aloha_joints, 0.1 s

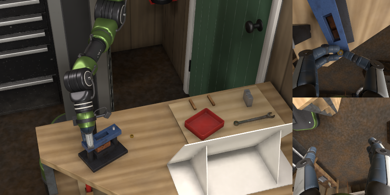R joints -2 55 20 1 -115 2, 661 -198 184, 0 0 -100, 100 0 0, 126, tips 0 -75 146, 12 74 147, -12 74 147. L joints -10 15 74 -22 -56 -144, 615 167 100, -2 1 -100, 94 34 -2, 7, tips 0 13 130, 12 -12 131, -12 -12 131. Torso joints 828. Base. Camera 1667 448 1285, -74 -6 -67, -8 100 0
[-0.167, 0.262, 1.298, -0.392, -0.982, -2.509, 0.06, 0.000, 0.013, 0.130, 0.012, -0.012, 0.131, -0.012, -0.012, 0.131, -0.035, 0.956, 0.351, 0.025, -2.006, 0.037, 1.00, 0.000, -0.075, 0.146, 0.012, 0.074, 0.147, -0.012, 0.074, 0.147, 0.828, 0.000, 0.000, 0.000]

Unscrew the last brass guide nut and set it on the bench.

[-0.131, 0.236, 1.334, -0.194, -0.893, -2.838, 0.01, 0.000, 0.013, 0.129, 0.012, -0.007, 0.131, -0.012, -0.007, 0.131, -0.035, 0.959, 0.345, 0.025, -2.002, 0.037, 1.00, 0.000, -0.075, 0.146, 0.012, 0.074, 0.147, -0.012, 0.074, 0.147, 0.828, 0.000, 0.000, 0.000]
